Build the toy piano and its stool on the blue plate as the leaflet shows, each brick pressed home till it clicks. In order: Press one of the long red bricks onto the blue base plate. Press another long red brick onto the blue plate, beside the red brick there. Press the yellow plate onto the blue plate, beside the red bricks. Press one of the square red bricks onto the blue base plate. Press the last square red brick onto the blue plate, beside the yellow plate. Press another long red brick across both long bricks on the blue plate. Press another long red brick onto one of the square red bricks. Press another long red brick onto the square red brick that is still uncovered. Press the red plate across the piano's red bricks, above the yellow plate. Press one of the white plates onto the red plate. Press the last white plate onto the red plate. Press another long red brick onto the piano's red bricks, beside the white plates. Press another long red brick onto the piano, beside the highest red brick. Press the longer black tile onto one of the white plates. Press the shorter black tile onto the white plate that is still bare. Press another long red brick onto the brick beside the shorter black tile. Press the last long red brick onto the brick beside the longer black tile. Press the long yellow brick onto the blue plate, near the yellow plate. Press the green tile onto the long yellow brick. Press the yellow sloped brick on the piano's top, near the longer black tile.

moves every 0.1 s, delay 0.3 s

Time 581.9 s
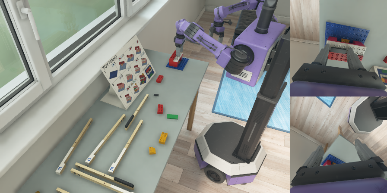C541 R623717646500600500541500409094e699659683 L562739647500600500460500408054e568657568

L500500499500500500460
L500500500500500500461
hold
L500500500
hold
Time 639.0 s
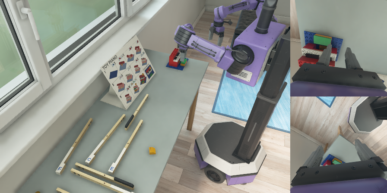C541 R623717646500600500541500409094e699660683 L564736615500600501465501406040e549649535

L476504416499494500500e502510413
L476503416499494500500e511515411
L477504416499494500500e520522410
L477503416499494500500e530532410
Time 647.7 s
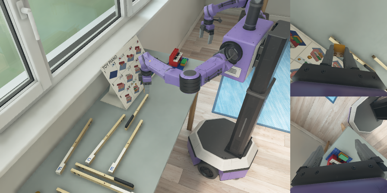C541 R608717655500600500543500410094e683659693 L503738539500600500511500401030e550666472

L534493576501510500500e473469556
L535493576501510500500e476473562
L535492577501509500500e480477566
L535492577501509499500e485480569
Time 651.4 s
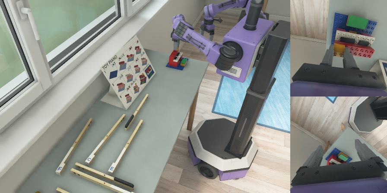C541 R608717655500600500543500410094e683659693 L557735656499600500461500408030e555658575

L500500500
L500499500500500500510
L500499500500500500508
hold
hold
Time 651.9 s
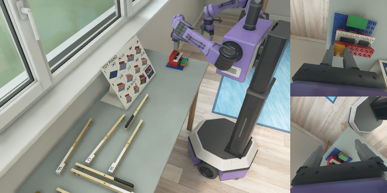C541 R608717655500600500543500410094e683659693 L557735656499600500461500408030e555658575

R501500501
R504500506 L500494500
R509500513 L500488499
R516500524 L500482497
R522500532 L501479491500500500540e493488490
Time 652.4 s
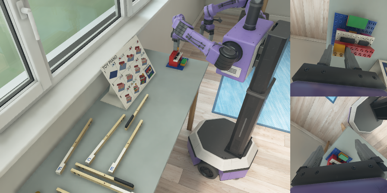C541 R608717655500600500543500410094e683659693 L557735656499600500461500408038e555657575

R521500531 L501478474500500499540
R516500524 L502479455500501499540
R509499514 L501482437500500500523e472467445
L502486425499500500500e473469436
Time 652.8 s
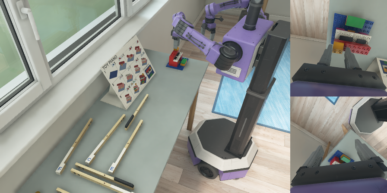C541 R614717663500600500543500410094e694663691 L557729654499600500461500408056e553653571

L503488418e476473430
R500500500 L504490417e480477427
L504490416e486482424
L504491417e491488423
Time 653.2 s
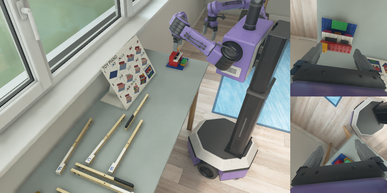C541 R617717668500600500543500410094e698664690 L557723634499600501461501408094e543642551

L504491421e496493424
L503492429e500499429
L503494445
L502497462
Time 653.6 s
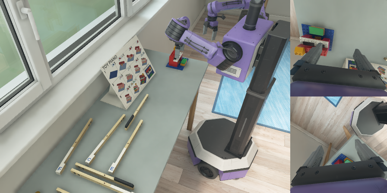C541 R617717668500600500543500410094e698664690 L558720609499600501461501408094e539638532

L501499479
hold
hold
hold
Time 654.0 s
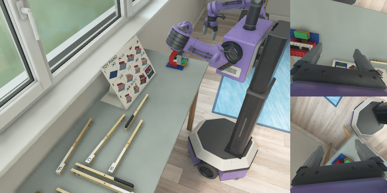C541 R617717668500600500543500410094e698664690 L559717588500600501461501408094e540638509

hold
hold
hold
hold
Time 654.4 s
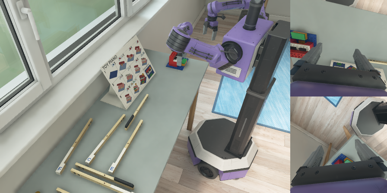C541 R617717668500600500543500410094e698664690 L558717587500600500461500408094e540638509

hold
hold
hold
hold
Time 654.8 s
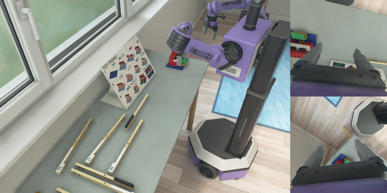C541 R617717668500600500543500410094e698664690 L558717587500600500461500408094e540638509

hold
hold
hold
hold
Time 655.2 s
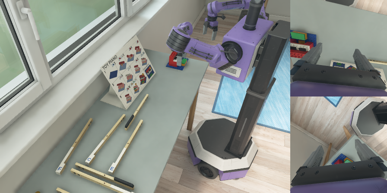C541 R617717668500600500543500410094e698664690 L558717587500600500461500408094e540638509

done
